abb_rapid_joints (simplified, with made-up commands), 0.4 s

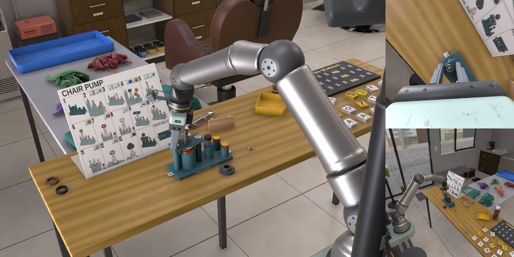R joints -8 38 5 79 7 55 -51, 654 155 115, 10 17 -98, 86 -51 0, 30. Torso joints 505. Base. Camera -422 676 861, 76 -41 -51, -51 -86 -6
MoveAbsJ [-7.9,38.3,5.1,78.8,6.7,55.3,-51.3], v10, fine, tool0;
g_MoveTo 30.3;
Set_torso [505.3];
Set_base [0.0,0.0,0.0];

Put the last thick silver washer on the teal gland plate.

MoveAbsJ [-7.9,37.9,5.1,78.3,6.7,56.2,-51.2], v10, fine, tool0;
g_MoveTo 30.4;
Set_base [0.0,0.2,0.0];
